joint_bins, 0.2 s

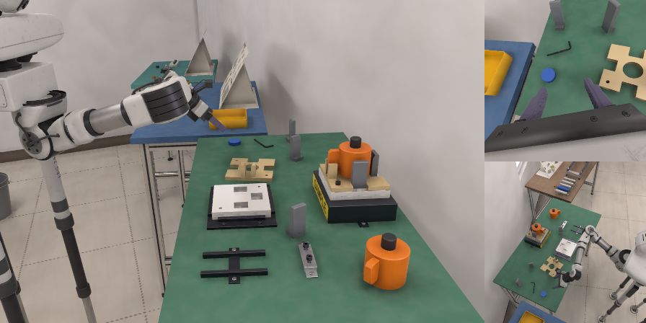R joints 13 106 -88 123 -118 77 89, 625 382 110, 58 34 -74, 49 -87 -2, 71. Torso joints 579. Base. Camera 865 -930 559, -11 91 -41, 99 10 -4

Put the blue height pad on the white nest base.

111 121 115 114 110 117 122 165 128 128 128 128
